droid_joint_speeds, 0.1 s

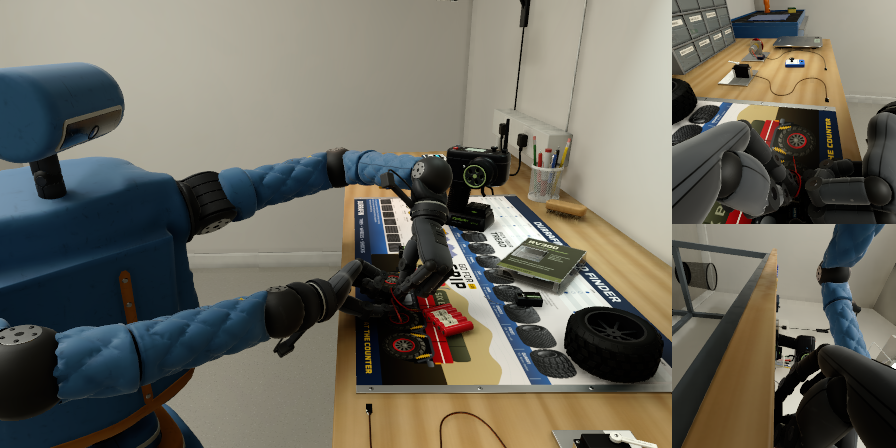R joints 99 -20 -99 68 -13 0 46, 463 389 917, 53 72 -44, -65 68 34, 10, tips 12 28 123, 25 65 125, 6 45 63, -14 42 57. L joints -38 93 59 102 121 -69 6, 482 396 933, -27 -45 -85, -94 29 15, 0, tips 12 -43 123, 23 -43 122, 6 -45 64, -14 -43 56. Torso joints 209. Camera 907 -133 1333, -69 63 -37, 68 73 -3

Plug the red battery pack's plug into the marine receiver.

[0.00, 0.00, 0.00, 0.00, 0.00, 0.00, 0.00, 1.00, 0.000, 0.000, 0.000, 0.000, 0.000, 0.000, 0.000, 0.000, 0.000, 0.000, 0.000, 0.000, 0.00, 0.00, 0.00, 0.00, 0.00, 0.00, 0.00, 1.00, -0.026, 0.095, 0.032, 0.000, 0.000, 0.000, 0.000, 0.000, 0.000, 0.000, 0.000, 0.000, 0.000]
